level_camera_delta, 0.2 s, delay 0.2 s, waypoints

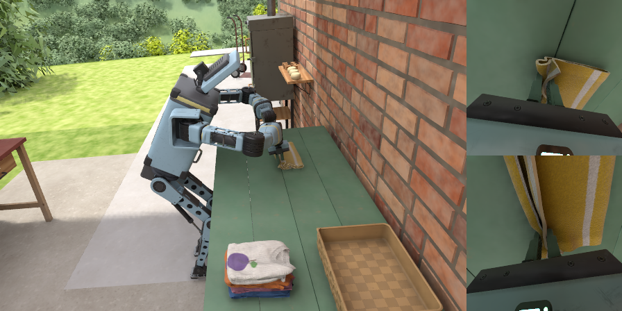R 185 917 1689, 13 99 0, 99 -13 6, 12. L 171 919 1892, 14 99 1, 99 -14 7, 11. Base. Camera 1717, -4 45 89, 100 9 0

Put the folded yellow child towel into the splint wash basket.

R505490500500501502495 L500490500500500500495 B500500500
